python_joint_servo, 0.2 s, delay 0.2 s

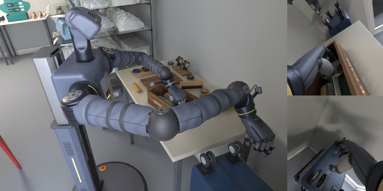R joints 98 30 -99 67 -119 88 -89, 700 -281 147, 0 0 -100, 60 -80 0, 30, tips 15 16 124, 15 78 126, 6 44 74, -10 40 66, -22 39 60. L joints 56 54 -68 124 58 -52 16, 460 94 41, 9 -10 -99, -60 79 -13, 17, tips 15 -24 124, 15 -68 125, 7 -45 63, -10 -43 56, -22 -42 51. Torso joints 631. Base. Camera 352 -819 727, -7 84 -53, 100 4 -6
right.servo_j([1.707, 0.523, -1.723, 1.166, -2.077, 1.543, -1.556])
right.gripper.move(0.030)
right.move_thumb(0.015, 0.016, 0.124)
right.move_index(0.015, 0.078, 0.126)
right.move_middle(0.006, 0.044, 0.074)
right.move_ring(-0.010, 0.040, 0.066)
right.move_little(-0.022, 0.039, 0.060)
left.servo_j([0.974, 0.937, -1.193, 2.168, 1.012, -0.908, 0.287])
left.gripper.move(0.017)
left.move_thumb(0.015, -0.024, 0.124)
left.move_index(0.015, -0.068, 0.125)
left.move_middle(0.007, -0.045, 0.063)
left.move_ring(-0.010, -0.043, 0.056)
left.move_little(-0.022, -0.042, 0.051)
torso.move(0.631)
base.move(0.000, 0.000, 0.000)

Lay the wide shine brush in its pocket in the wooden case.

right.move_little(-0.021, 0.039, 0.060)
left.servo_j([1.109, 0.975, -1.144, 2.228, 1.165, -1.001, 0.303])
left.move_thumb(0.014, -0.024, 0.124)
left.move_index(0.015, -0.069, 0.125)
left.move_middle(0.007, -0.044, 0.069)
left.move_ring(-0.010, -0.040, 0.061)
left.move_little(-0.021, -0.040, 0.056)
